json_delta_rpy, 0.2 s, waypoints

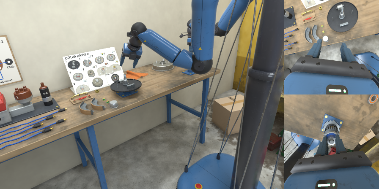R 605 -347 175, 0 0 -100, 50 -86 0, 26. L 443 358 276, 57 2 -82, -36 -89 -28, 62. Base. Camera -453 875 569, 75 -50 -43, -58 -81 -8

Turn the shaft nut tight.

{"right": {"position": {"x": -0.7, "y": 0.8, "z": 0.3}, "rotation": {"roll": 0.0, "pitch": 0.0, "yaw": -1.5}, "grip": 0.53}, "left": {"position": {"x": -0.6, "y": -0.8, "z": -0.1}}}
